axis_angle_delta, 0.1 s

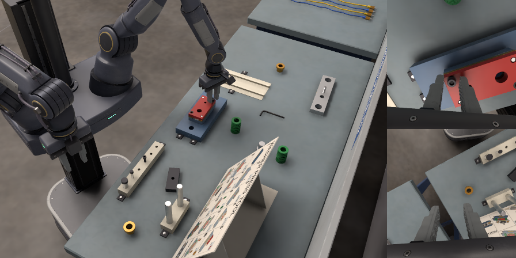R 459 -197 349, 0 0 -100, 2 100 0, 35. L 315 437 82, 0 0 -100, -8 -100 0, 22. Base. Camera 1139 -385 1165, -51 44 -74, 66 75 0

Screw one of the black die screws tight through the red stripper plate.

right position: 0.0 0.0 0.0
left position: 0.0 -0.1 0.0; rotation: 0.01 0.01 1.00 26.8; gripper: 0.0
base: 0.0 0.0 0.0
